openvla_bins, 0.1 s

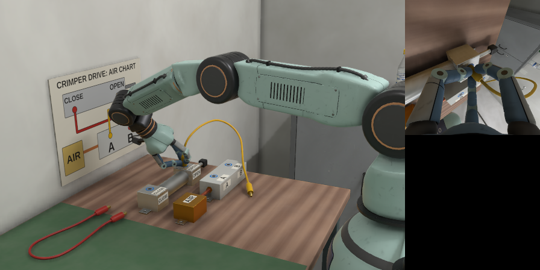R -61 76 1369, 58 59 56, 65 -75 11, 10, tips 0 -9 141, 14 5 144, -13 6 144. Base. Camera 557, -2 -95 -31

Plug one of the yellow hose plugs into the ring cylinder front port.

128 126 128 128 128 128 0 128 128 128 128 128 128 128 128 128 128 128 128
